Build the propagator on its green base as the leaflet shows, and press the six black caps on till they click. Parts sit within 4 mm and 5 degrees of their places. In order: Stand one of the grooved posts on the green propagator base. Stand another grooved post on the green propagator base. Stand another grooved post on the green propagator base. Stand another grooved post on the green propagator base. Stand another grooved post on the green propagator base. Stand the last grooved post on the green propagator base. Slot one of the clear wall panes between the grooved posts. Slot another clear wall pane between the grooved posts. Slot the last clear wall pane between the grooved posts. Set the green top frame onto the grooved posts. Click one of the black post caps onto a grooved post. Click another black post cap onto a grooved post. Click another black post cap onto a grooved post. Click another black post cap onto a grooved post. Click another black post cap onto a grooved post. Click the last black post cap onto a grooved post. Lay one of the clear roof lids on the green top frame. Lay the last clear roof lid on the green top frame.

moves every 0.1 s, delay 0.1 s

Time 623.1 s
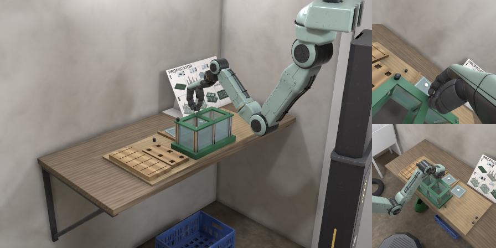C525 R513717770500600500429500570006t520544649i530569650m508569650r487552567e584705695

hold
Rt499511497i499496499m499493497
R499502500501500499500t500516494i499494498m499490495
R499504500501500498500t500517494
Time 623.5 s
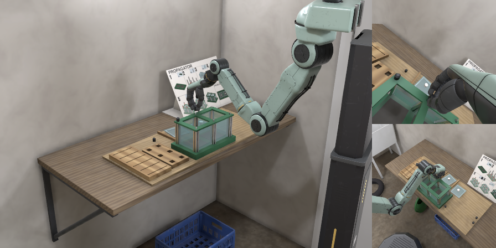C525 R513718770500600501429500570006t520544649i530569650m508569650r487552568e584705694

R500506500t500516495
R500507500t500515495r500500499
R500510500
R500511500
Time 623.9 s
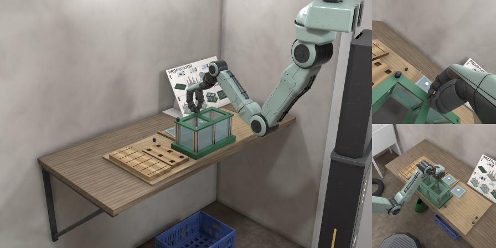C525 R513720770502600501429500570005t520544649i530569649m508569650r487552568e584705694

R500512500
R500511500t500516495i499494498
R501512499t500519494i499493498m500489496
R500512500t500520493i499492498m499488495
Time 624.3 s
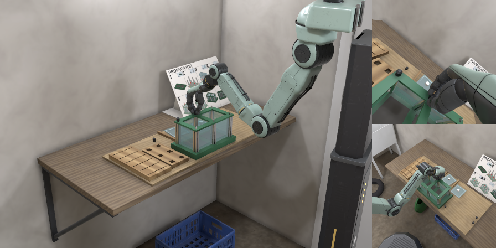C525 R513723770501600502429499570005t520545649i531568649m508569650r487552567e585706693

Rt502522492i498491497m499489496
Rm499489495
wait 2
R500507500
R500502500
R500498501500501500500
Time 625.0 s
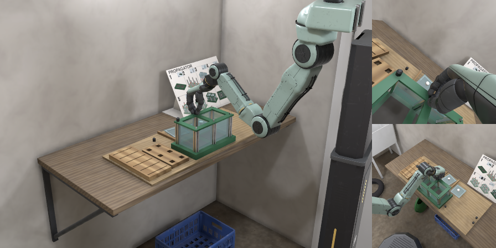C525 R513723770501600502429500570004t520545649i531568649m507569650r487552567e585706693

R500496500
R500496500500500500500t501519493i498493497m500490496
R500497500t501517494i499494497m500491496
Rt501519493i499493497m500490495
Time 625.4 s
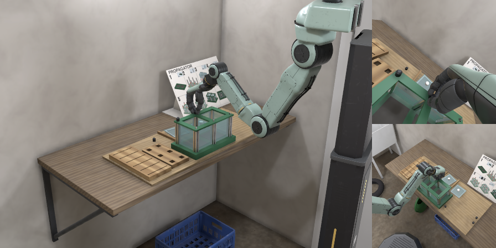C525 R513722770501600501429500571005t520545649i530568650m507569650r487552567e585706693

Rt502521492i498491497m500489495
R500499500t501517494i498493498m500491496
R500501500t500506498i499498499m500497499
R500503500t500499500i500500499m499500500
R500503500i500501500m499500500
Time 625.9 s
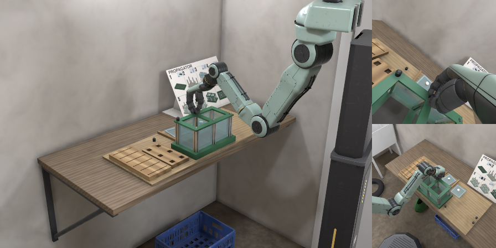C525 R513722770501600501429500571006t520544649i531569650m508570650r487552567e585706693

Rt500499500i500501500m500501500
Ri500501500
Rt500498500i500503500m500503500
Rt500492499i500508500m500507499r500498503
Rt499490499i500509500m500508499r500497507
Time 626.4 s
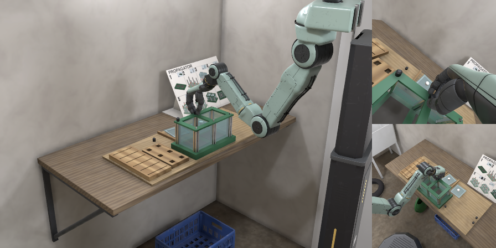C525 R513723770501600501429500571010t520542649i531571649m507571650r487552567e585706693

Rt499491500i500505501m501504500r500497508
Rt499497500i500500501r500499507
R500497500t500501500i500498500r500500505
R501491500t500502501m500499500
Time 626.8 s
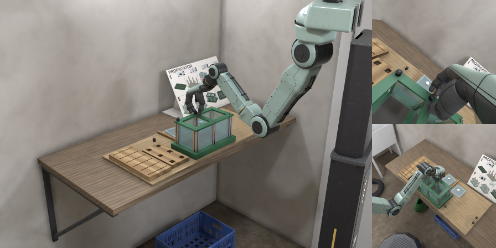C525 R513723770501600501429500571026t519533648i531578650m508578650r487548577e585706693

R502483501r500500502
R505475502
R516475506500501500500
R532481513
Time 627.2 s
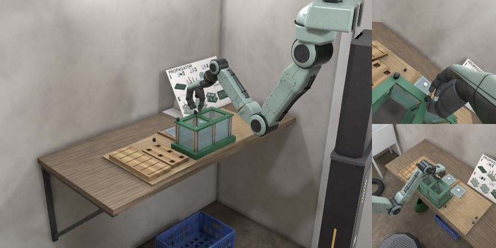C525 R515714771501600502429500571023t519535649i531577650m508577650r487548579e584704696

R543490518499501500500
R549496520499502500500
R550501520499502500500
R549506518
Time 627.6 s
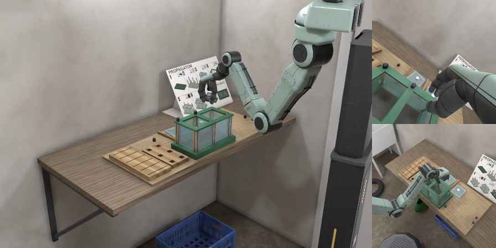C525 R534710779500600501431499573023t519535649i531577650m508577650r487549579e592705700

R546514516500501500500
R543524514500502500500
R537534510
R528543505500502500500
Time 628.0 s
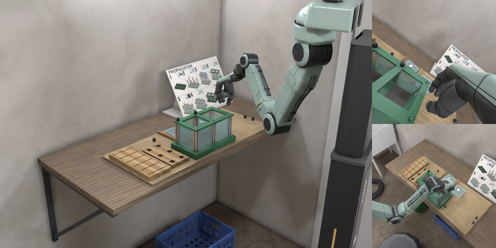C525 R554718785500600501433500574023t519535649i531577650m508577650r487549579e602708697

R517547501500502500500
R508546497
R501542495500501500500
R498537494500502500500
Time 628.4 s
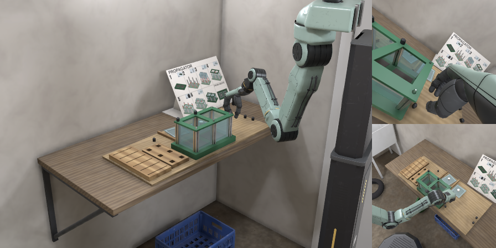C525 R561738785500600500434500575023t519535649i531577650m508577650r487549579e606712688

R496530494
R496524494
R497518496
R498512498
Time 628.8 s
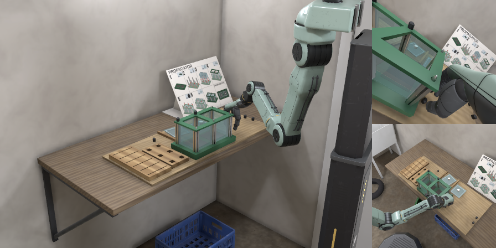C525 R559751783500600499435500576023t519535649i531577650m508577650r487549579e607714683

R499507499
hold
hold
R500500500
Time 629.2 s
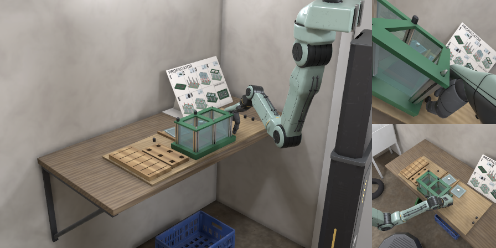C525 R559754783500600500435500576023t519535649i531577650m508577650r487549579e607714683

hold
R500501500500501500500
R499503499
R499505499
R500506499
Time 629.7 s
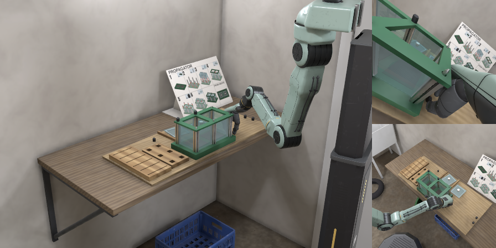C525 R559755782500600500436500577023t519535649i531577650m508577650r487549579e607714682

R500506500
R500508500
R500508500t500505500i500497500m500496500
R500506500t500506500i500496500m500495500
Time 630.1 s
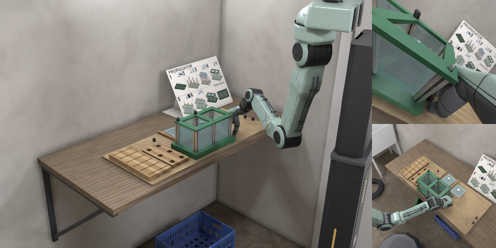C525 R559758782500600500436500577023t519535649i531577650m508577650r487549579e607714682

R500503500t500506500i500496500m500495500
Rt500506500i500495500m500495500
Rt500506500i500495500m500495500
Rt500501500i500495500m500499500
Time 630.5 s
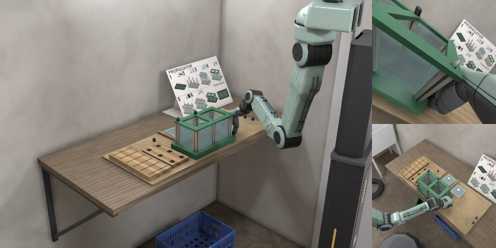C525 R559759783500600500436500577009t520543650i531571650m508570651r487549579e607714681

Ri500494500
Rt500505499i500499500m500497499
Rt500510497i499498498m500495498r500500499
Rt501513496i499497498m500494498r500500496
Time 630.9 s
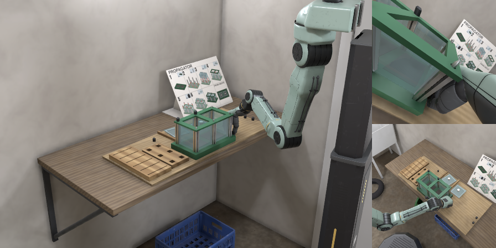C525 R559759782500600500436500577007t520543649i531569650m508570650r487549579e607714681

Rt501513496i499495498m499493497
Rt500509498i499497499m499495498r500500496
Rr500500497
R500496500r500500497
